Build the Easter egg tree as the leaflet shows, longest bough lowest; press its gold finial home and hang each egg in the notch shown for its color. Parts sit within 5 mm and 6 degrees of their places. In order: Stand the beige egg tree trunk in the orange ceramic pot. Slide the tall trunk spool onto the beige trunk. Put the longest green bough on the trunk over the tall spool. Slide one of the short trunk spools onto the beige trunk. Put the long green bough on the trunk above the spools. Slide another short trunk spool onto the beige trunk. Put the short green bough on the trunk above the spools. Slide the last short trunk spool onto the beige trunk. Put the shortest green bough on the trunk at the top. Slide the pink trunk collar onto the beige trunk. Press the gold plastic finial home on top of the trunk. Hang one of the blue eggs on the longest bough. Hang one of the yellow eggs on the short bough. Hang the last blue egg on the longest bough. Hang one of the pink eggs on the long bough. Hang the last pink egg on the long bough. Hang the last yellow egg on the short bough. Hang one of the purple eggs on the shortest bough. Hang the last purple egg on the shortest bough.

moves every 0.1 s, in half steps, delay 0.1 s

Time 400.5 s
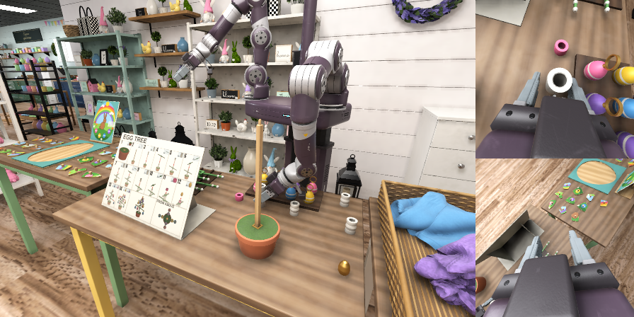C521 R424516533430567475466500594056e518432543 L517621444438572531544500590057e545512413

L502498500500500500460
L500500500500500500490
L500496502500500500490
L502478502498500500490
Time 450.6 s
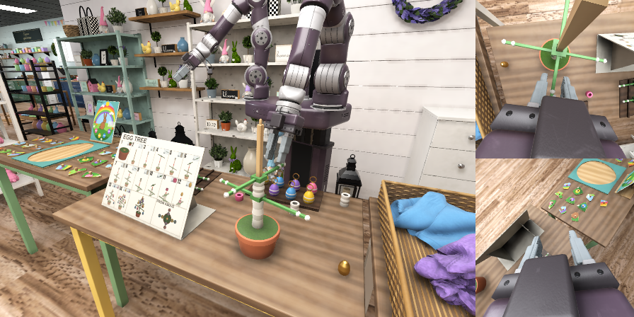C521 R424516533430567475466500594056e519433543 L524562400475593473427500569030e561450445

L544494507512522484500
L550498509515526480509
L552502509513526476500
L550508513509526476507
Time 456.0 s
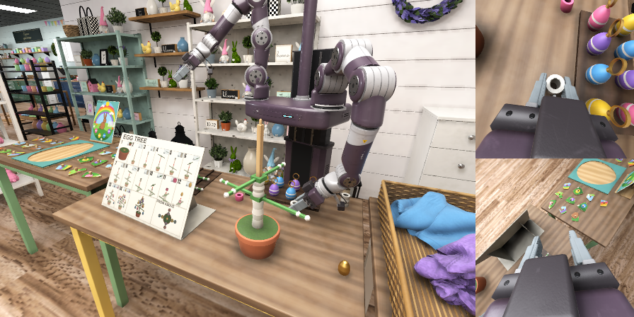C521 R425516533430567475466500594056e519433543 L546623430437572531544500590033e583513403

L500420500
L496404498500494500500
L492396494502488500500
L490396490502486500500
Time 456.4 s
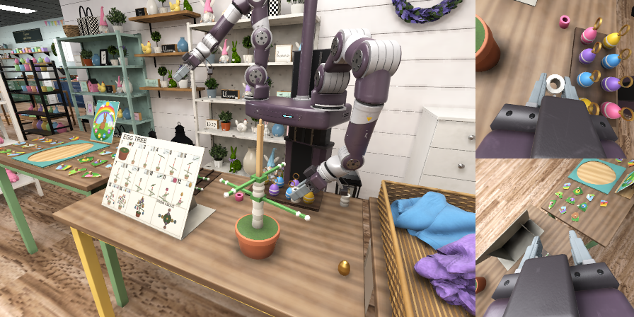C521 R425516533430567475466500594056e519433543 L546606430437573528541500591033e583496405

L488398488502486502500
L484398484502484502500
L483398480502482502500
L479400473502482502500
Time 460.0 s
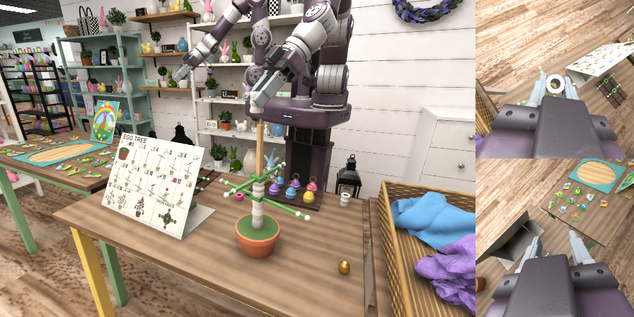C521 R424516533430567475466500594056e519433543 L507521385435572476466500594033e570438449

L516516512
L514520510
L510524506
L504524504
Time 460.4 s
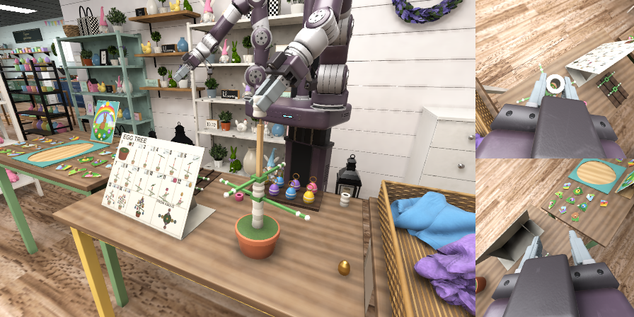C521 R425516533430567475466500594056e519433543 L509524387435572476466500594033e571439448

L502522502
L502520502
L502518502
hold
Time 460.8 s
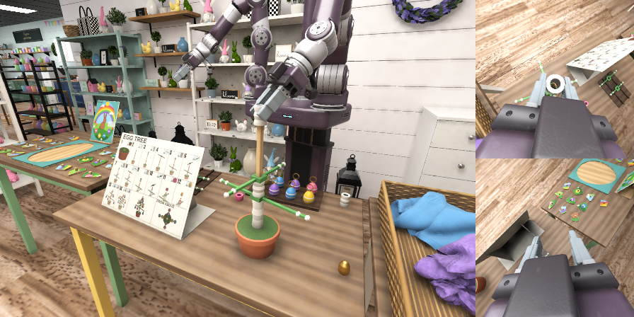C521 R424516533430567475466500594056e519433543 L510530387435572476466500594033e570440446

hold
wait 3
L500498502
hold
hold
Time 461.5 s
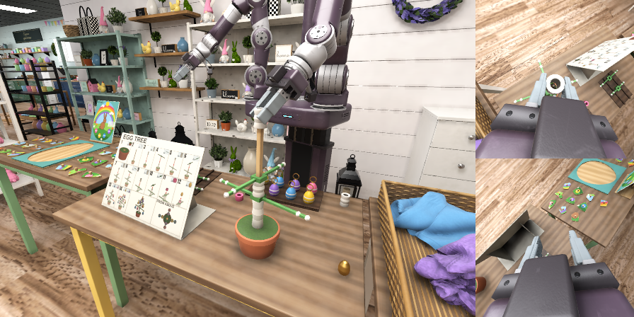C521 R425516533430567475466500594056e519433543 L509531387435572476466500594033e569441445

hold
L502516500
L502538500
L500560500500500500500
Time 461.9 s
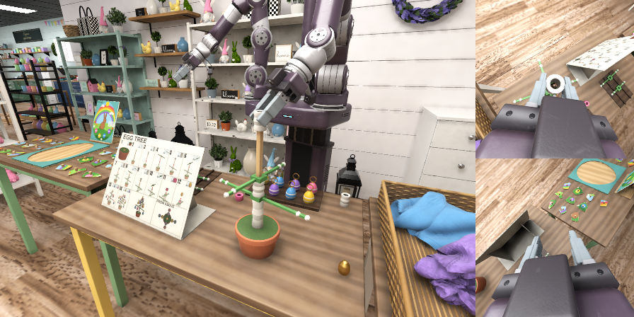C521 R425516533430567475466500594056e519433543 L509534388435572477466500594033e569441444

L502580500
L502586502
L502582502500500500500
L502566502
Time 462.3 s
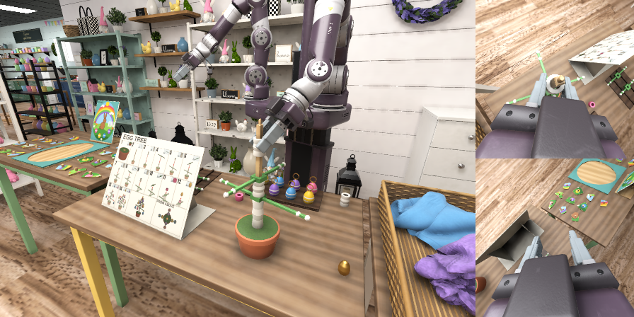C521 R424516533430567475466500594056e519433543 L509551387435572477467500594033e564449434

L504550502
L504536502
L502524502
L502514502
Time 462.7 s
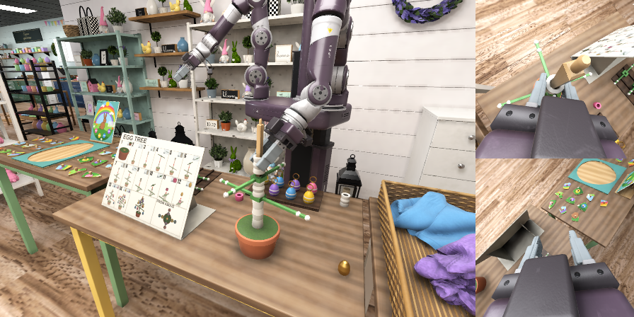C521 R424516533430567475466500594056e519433543 L509562387435572477467500594033e561458428

L500506502500500500523
L500502502
hold
hold
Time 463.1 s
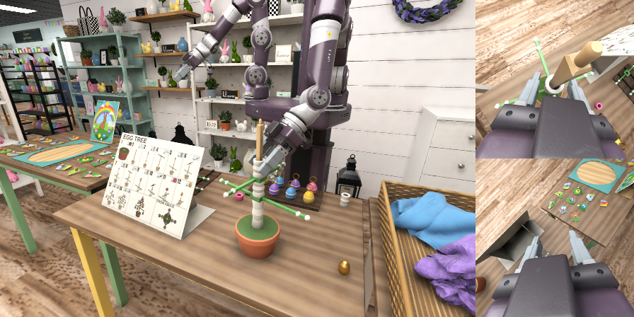C521 R424516533430567475466500594056e519433543 L509564387435572477466500594056e560459426

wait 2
L520488507
L538476515
L551468521
L555466527500502500500
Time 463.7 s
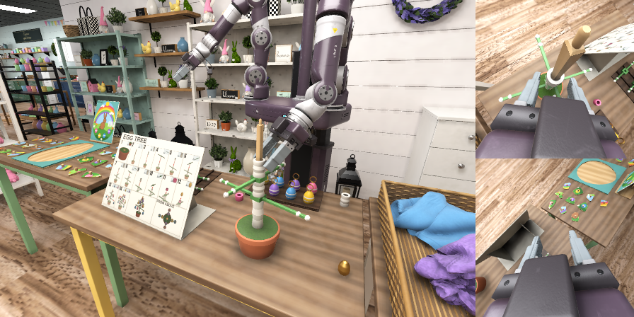C521 R424516533430567475466500594056e519433543 L515561389435572477466500594056e563457428

L541474531500504498500
L521488537500506498500
L499504550500512498500
L478516563502516498489
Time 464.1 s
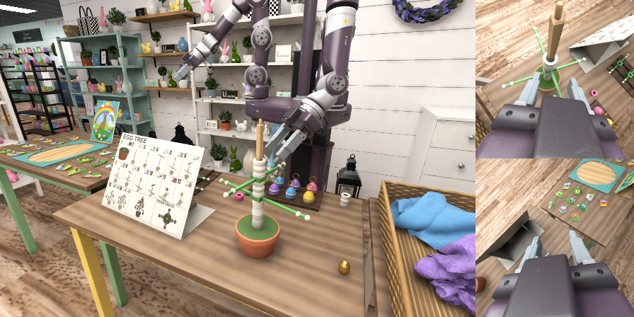C521 R425516533430567475466500594056e519433543 L522557397435573479470500595056e569451433

L462528575502520498500
L450536583500524498493
L442542580500522500500
L438546574502522500493
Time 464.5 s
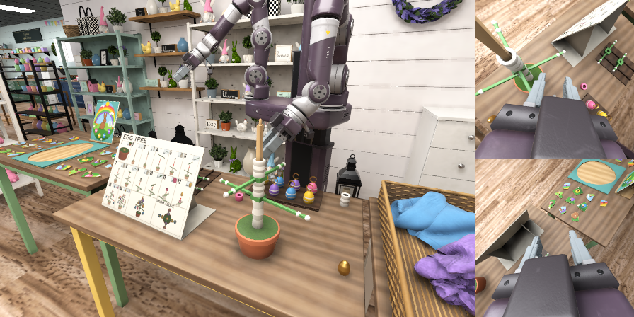C521 R425516533430567475466500594056e519433543 L512564413433574490485500599037e562454435

L436550568502520498500
L434552562500520498500
L432554560500520500500
L432554562500518500500
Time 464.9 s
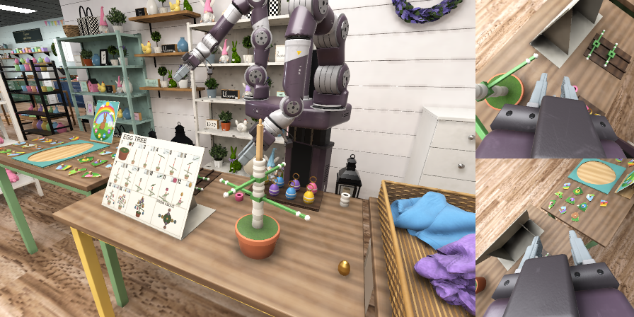C521 R424516533430567475466500594056e519433543 L497576428434575500500500600030e547463437

L432552562500518500500
L434552562500520500500
L434554562500520500500
L436554564500518500500
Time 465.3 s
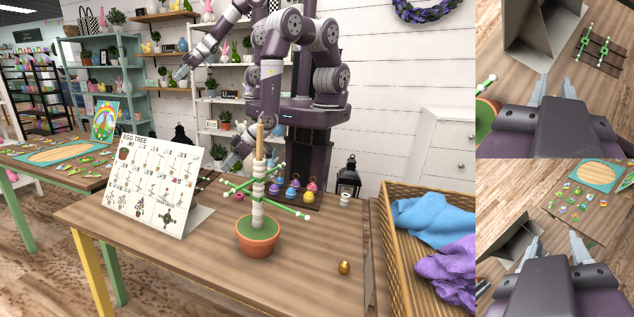C521 R424516533430567475466500594056e519433543 L482588442435576510515500599030e532475442

L436552564500518498500
L436552564500518500500
L434552564500518500500
L438552560500518500500
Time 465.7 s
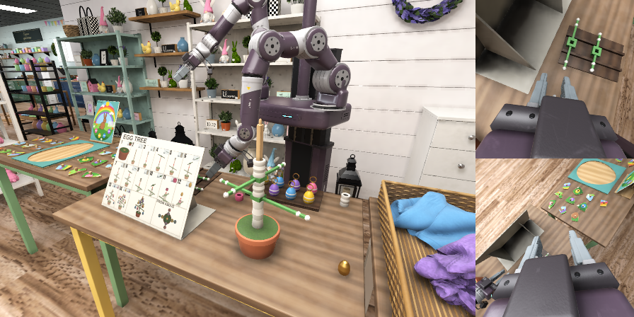C521 R424516533430567475466500594056e519433543 L467601457438576519528500596030e520488450

L445546553500516500500
L451538545500512500500
L465526531498508502500
L479516519500506502500
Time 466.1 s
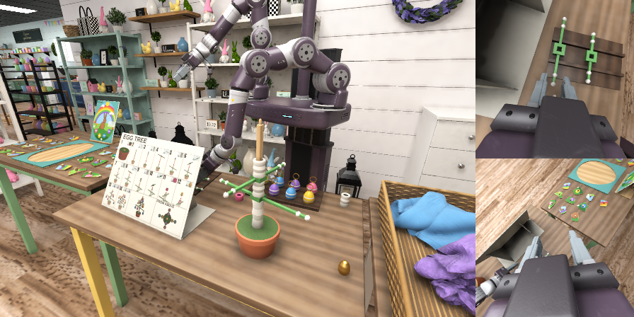C521 R424516533430567475466500594056e519433543 L455611468441577525539499592030e512500458

L490506508
L498500502
hold
hold
hold
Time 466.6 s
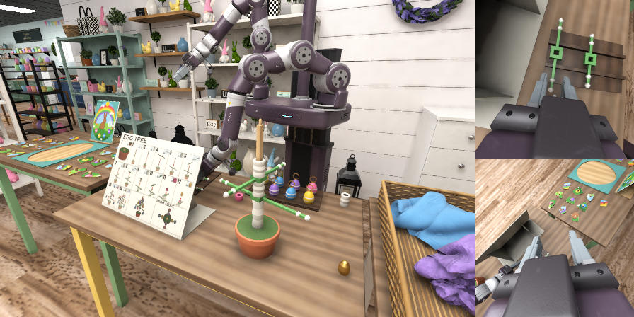C521 R424516533430567475466500594056e519433543 L453612470441577526541500591030e511503459

hold
L504498498
hold
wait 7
L492512504
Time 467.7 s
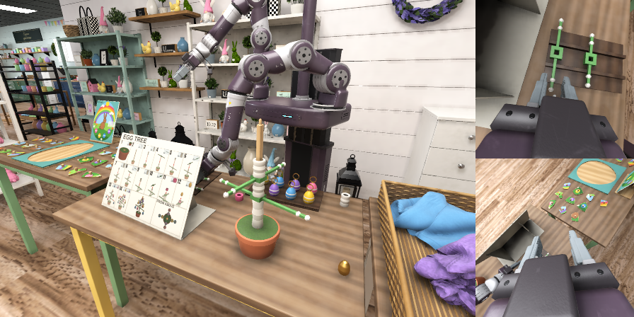C521 R424516533430567475466500594056e519433543 L453612469441577526541500591030e511503459

L480526507
L472536511
L470538513498498502500
L476532511
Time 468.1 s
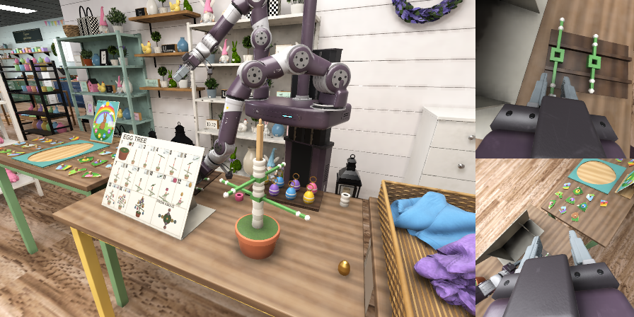C521 R424516533430567475466500594056e519433543 L449618471442577527541499591030e509510461

L484520508
L492510504
L496506502
hold
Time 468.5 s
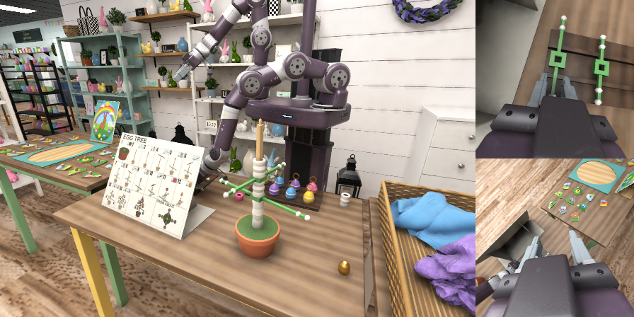C521 R424516533430567475466500594056e519433543 L445623473441577525540500592030e508516463

hold
L502498500500500500469
hold
hold
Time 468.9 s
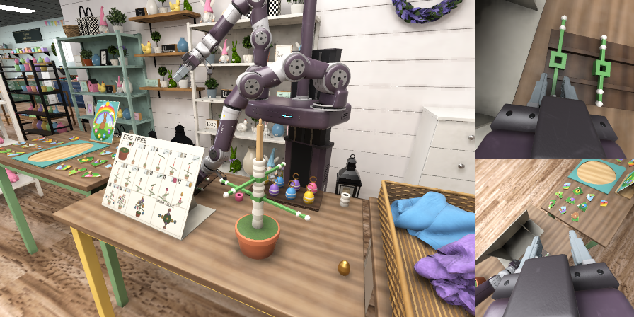C521 R424516533430567475466500594056e519433543 L444624473441577525540500592029e508517463

hold
L502494500
L502478500
L502456500
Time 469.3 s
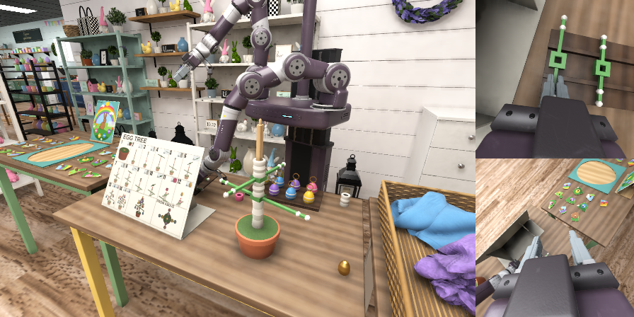C521 R424516533430567475466500594056e519433543 L444624473441577525540500592007e508517463

L506434496
L512418492
L522422485502504500500
L533430475
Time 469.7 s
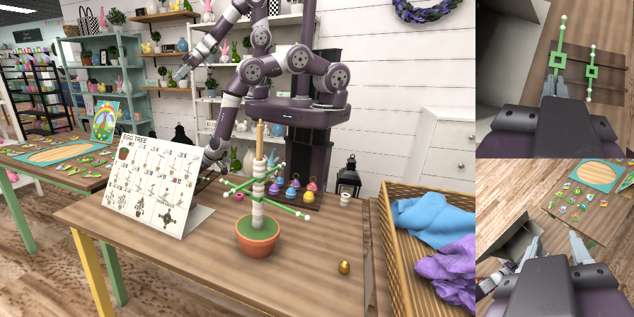C521 R424516533430567475466500594056e519433543 L445610472441576525540501592007e509504462

L541426465500504498500
L547422461500506498500
L549420457500508498500
L549420455500508498500
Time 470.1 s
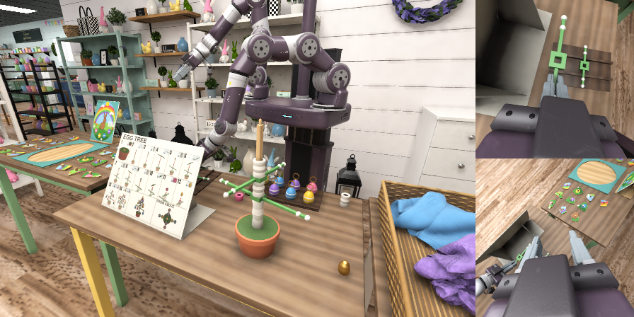C521 R424516533430567475466500594056e519433543 L453594465442577527543501590007e515486456

L551422453502506500500
L551422451502506500500
L549426449500508498500
L550426443500508498500
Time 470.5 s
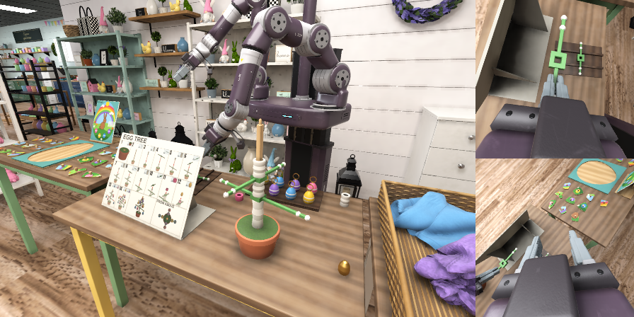C521 R424516533430567475466500594056e518433543 L464577454443576530547500588007e525470449

L548428441502506500500
L546428439502506500500
L544428439500506500500
L542428435500506500500
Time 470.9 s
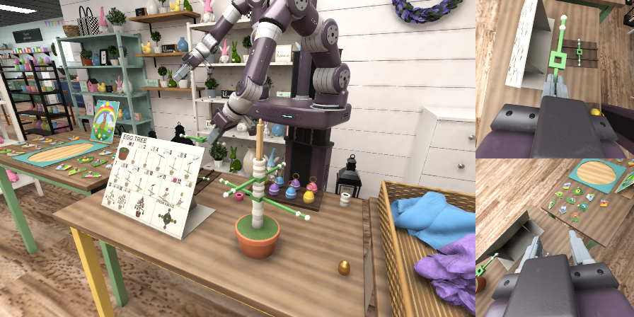C521 R424516533430567475466500594056e518433543 L474560441444576533551500586007e538458443

L540430435500508498500
L538430435500508498500
L536432433500506498500
L536430431500506500500
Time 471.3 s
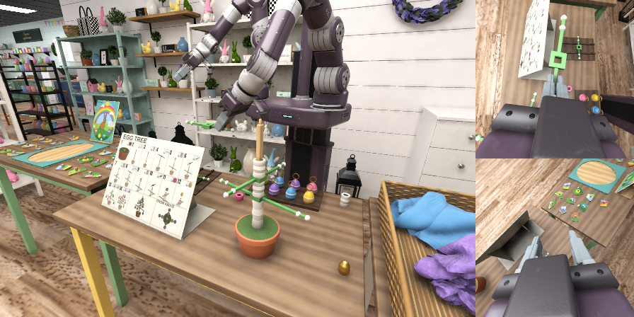C521 R424516533430567475466500594056e519433543 L483545427446577536556500583007e548451440

L538432431500506500500
L540434427500506498500
L540438425500506498500
L542446425500506500500
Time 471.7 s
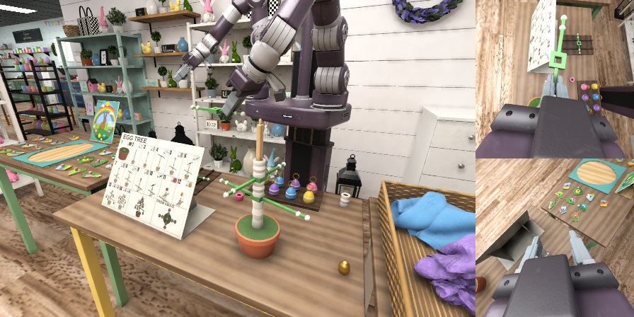C521 R424516533430567475466500594056e519433543 L491530411448577538559500581007e556449436

L546462427500508500500
L548480431500508500500
L546500439500506502500
L543514449500506502500
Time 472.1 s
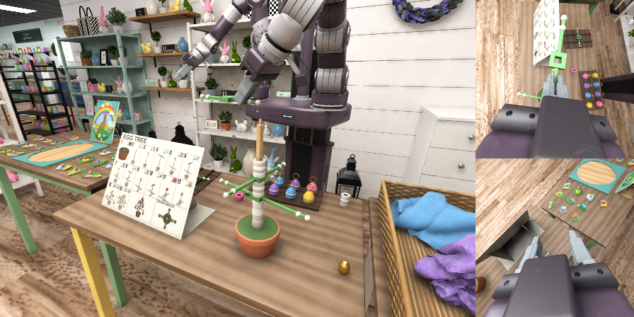C521 R424516533430567475466500594056e519433543 L501521395451577541564500577007e559452428

L533516465500506500500
L523514479
hold
L504500500
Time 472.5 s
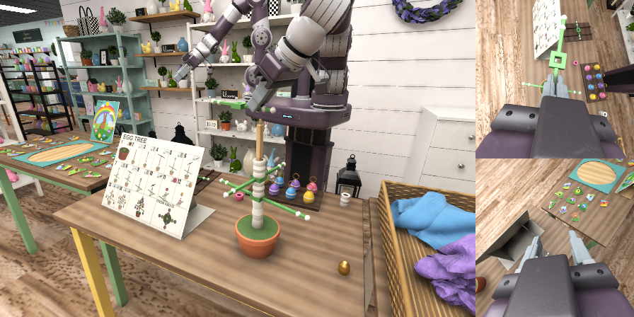C521 R425516533430567475466500594056e519433543 L508525387452577543567500575007e561458421

hold
hold
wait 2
L500498504
hold
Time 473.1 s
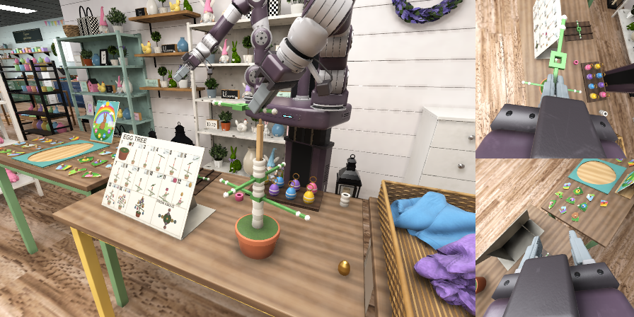C521 R424516533430567475466500594056e519433543 L508525386452577543567500575007e561458421

hold
hold
hold
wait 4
L518502496
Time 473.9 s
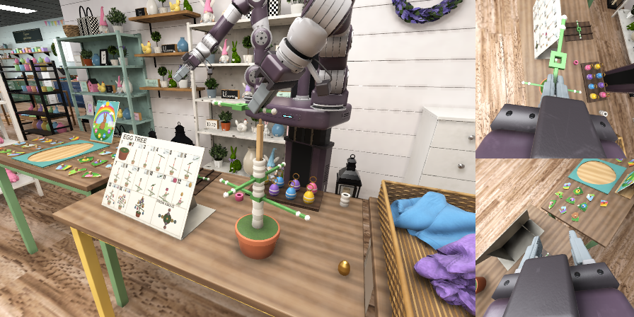C521 R424516533430567475466500594056e519433543 L508525387452577543567500575007e561458421

L534508489500502500500
L544510483
L547510481
L536512485
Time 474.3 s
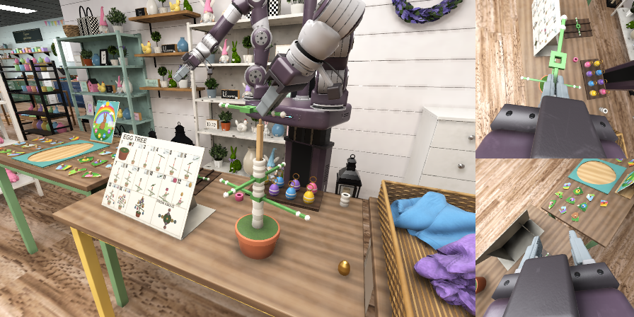C521 R424516533430567475466500594056e519433543 L514527384452577543567500574007e564458419

L524516493
L512522498
L504524502
L502524502
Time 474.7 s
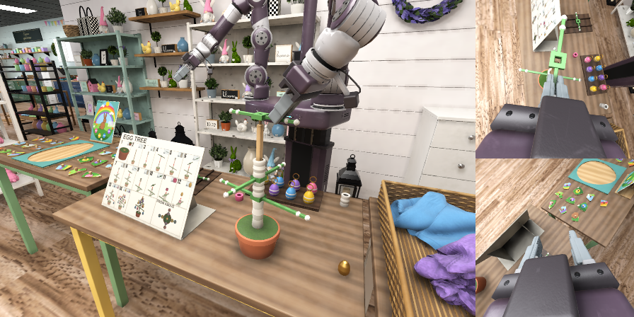C521 R425516533430567475466500594056e519433543 L520531381452577543567500574007e566460417

L502520502
L500510502
hold
hold
